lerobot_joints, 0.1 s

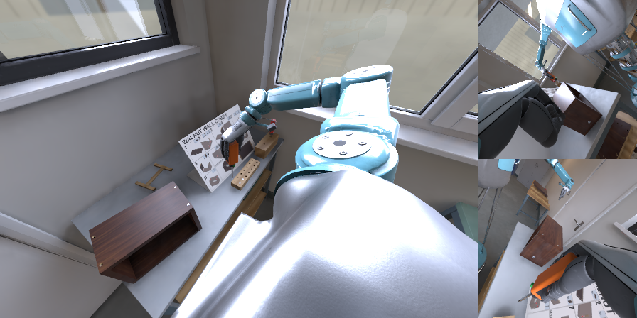R joints 71 96 -88 100 138 -52 -82, 350 -430 1044, 8 13 -99, 48 86 15, 38, tips 12 12 128, 23 65 129, 3 64 135. L joints 75 52 -76 71 137 -80 -101, 481 245 1088, 9 -36 -93, 32 89 -32, 0, tips 21 -44 81, 17 -48 124, 6 -43 74. Torso joints 418. Base. Head -57 46. Camera 79 -68 1476, 38 -59 -71, -84 -54 0
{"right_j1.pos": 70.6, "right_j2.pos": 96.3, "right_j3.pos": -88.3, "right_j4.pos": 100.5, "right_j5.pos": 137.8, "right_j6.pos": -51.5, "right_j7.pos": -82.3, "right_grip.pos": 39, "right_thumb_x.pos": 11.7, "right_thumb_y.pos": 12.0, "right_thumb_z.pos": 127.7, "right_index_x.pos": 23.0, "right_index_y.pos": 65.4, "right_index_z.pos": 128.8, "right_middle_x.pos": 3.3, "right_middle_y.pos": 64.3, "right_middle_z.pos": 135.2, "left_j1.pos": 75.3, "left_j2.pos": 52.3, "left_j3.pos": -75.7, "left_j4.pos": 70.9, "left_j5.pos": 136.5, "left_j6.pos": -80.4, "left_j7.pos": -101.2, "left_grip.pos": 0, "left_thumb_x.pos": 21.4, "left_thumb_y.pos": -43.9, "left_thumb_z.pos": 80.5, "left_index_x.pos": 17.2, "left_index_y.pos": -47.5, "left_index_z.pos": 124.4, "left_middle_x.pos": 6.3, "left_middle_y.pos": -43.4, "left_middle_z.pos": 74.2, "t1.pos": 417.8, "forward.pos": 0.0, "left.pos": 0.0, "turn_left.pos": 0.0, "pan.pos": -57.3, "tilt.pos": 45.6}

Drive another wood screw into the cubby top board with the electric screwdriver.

{"right_j1.pos": 68.6, "right_j2.pos": 96.7, "right_j3.pos": -91.9, "right_j4.pos": 95.6, "right_j5.pos": 142.7, "right_j6.pos": -51.8, "right_j7.pos": -91.3, "right_grip.pos": 24, "right_thumb_x.pos": 12.0, "right_thumb_y.pos": 28.4, "right_thumb_z.pos": 127.6, "right_index_x.pos": 21.6, "right_index_y.pos": 56.3, "right_index_z.pos": 127.3, "right_middle_x.pos": 3.8, "right_middle_y.pos": 51.4, "right_middle_z.pos": 131.1, "left_j1.pos": 75.2, "left_j2.pos": 52.2, "left_j3.pos": -75.7, "left_j4.pos": 70.8, "left_j5.pos": 136.5, "left_j6.pos": -80.5, "left_j7.pos": -101.3, "left_grip.pos": 0, "left_thumb_x.pos": 22.0, "left_thumb_y.pos": -44.5, "left_thumb_z.pos": 80.9, "left_index_x.pos": 17.1, "left_index_y.pos": -47.3, "left_index_z.pos": 124.7, "left_middle_x.pos": 6.6, "left_middle_y.pos": -43.7, "left_middle_z.pos": 74.2, "t1.pos": 417.8, "forward.pos": 0.0, "left.pos": 0.0, "turn_left.pos": 0.0, "pan.pos": -57.2, "tilt.pos": 45.6}
